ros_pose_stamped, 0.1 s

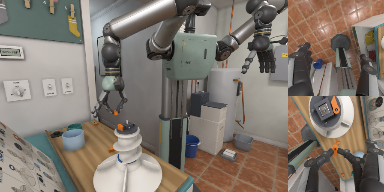R 284 -504 252, -1 0 -100, 16 -99 -1, 6, tips 0 -14 144, 23 81 144, 0 10 146, -23 84 143. L 382 153 412, 0 0 -100, 0 -100 0, 126, tips 0 76 145, 23 -74 147, 0 -74 147, -23 -74 147. Base. Camera 856 -541 425, -94 28 -20, 28 96 -1
right_pose: {position: {x: 0.2845, y: -0.5035, z: 0.2515}, orientation: {x: -0.997, y: -0.082, z: 0.003, w: 0.002}}
right_gripper: {position: 0.0061}
right_thumb: {thumb_x: 0.0000, thumb_y: -0.0143, thumb_z: 0.1443}
right_index: {index_x: 0.0230, index_y: 0.0814, index_z: 0.1439}
right_middle: {middle_x: 0.0000, middle_y: 0.0096, middle_z: 0.1465}
right_ring: {ring_x: -0.0230, ring_y: 0.0843, ring_z: 0.1429}
left_pose: {position: {x: 0.3818, y: 0.1530, z: 0.4120}, orientation: {x: -1.000, y: -0.001, z: 0.001, w: 0.000}}
left_gripper: {position: 0.1261}
left_thumb: {thumb_x: 0.0000, thumb_y: 0.0757, thumb_z: 0.1449}
left_index: {index_x: 0.0230, index_y: -0.0740, index_z: 0.1465}
left_middle: {middle_x: 0.0000, middle_y: -0.0740, middle_z: 0.1465}
left_ring: {ring_x: -0.0230, ring_y: -0.0741, ring_z: 0.1465}
base: {forward: 0.0000, left: 0.0000, turn_left: 0.000}

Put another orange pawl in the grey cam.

right_pose: {position: {x: 0.3165, y: -0.4862, z: 0.2612}, orientation: {x: -0.976, y: -0.216, z: 0.002, w: 0.004}}
right_gripper: {position: 0.0000}
right_thumb: {thumb_x: 0.0000, thumb_y: -0.0028, thumb_z: 0.1391}
right_index: {index_x: 0.0230, index_y: 0.0811, index_z: 0.1441}
right_middle: {middle_x: 0.0000, middle_y: -0.0091, middle_z: 0.1373}
right_ring: {ring_x: -0.0230, ring_y: 0.0898, ring_z: 0.1396}
left_pose: {position: {x: 0.3818, y: 0.1528, z: 0.4120}, orientation: {x: -1.000, y: -0.001, z: 0.001, w: 0.000}}
base: {forward: 0.0001, left: 0.0000, turn_left: 0.000}
